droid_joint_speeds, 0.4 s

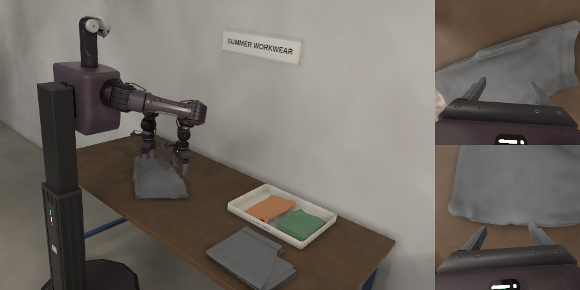R joints 77 39 -105 93 -62 -8 -23, 462 -160 898, 0 9 -100, 26 96 9, 92. L joints 74 17 -104 94 -72 -17 106, 398 24 898, 1 0 -100, 86 51 1, 93. Torso joints 854. Base. Camera -786 -1482 1757, 71 61 -36, 67 -74 8

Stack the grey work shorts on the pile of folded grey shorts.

[-0.13, -0.36, 0.06, -0.24, -0.11, -0.16, 0.67, 0.10, -0.21, -0.05, -0.01, 0.14, 0.00, -0.25, 0.77, 0.10, 0.000, 0.000, 0.000, 0.000]
